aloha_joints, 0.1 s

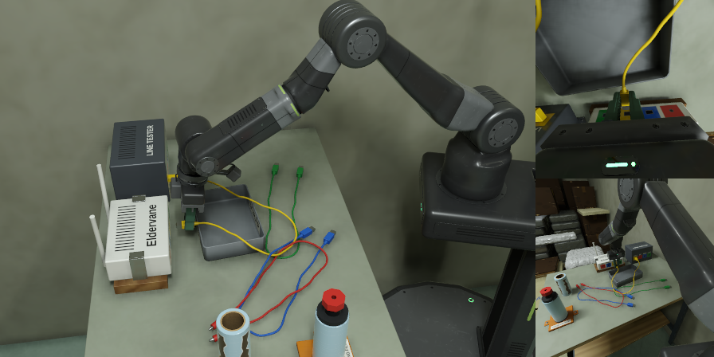R joints -28 61 57 -2 54 10, 696 254 60, 14 4 -99, -32 95 0, 14. Torso joints 480. Base. Camera 345 1195 939, 14 -78 -61, -98 -18 0
[-0.483, 1.064, 0.995, -0.032, 0.936, 0.174, 0.13, 0.480, 0.000, 0.000, 0.000]

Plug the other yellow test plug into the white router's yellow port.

[-0.484, 1.072, 0.980, -0.032, 0.944, 0.170, 0.00, 0.480, 0.000, 0.000, 0.000]
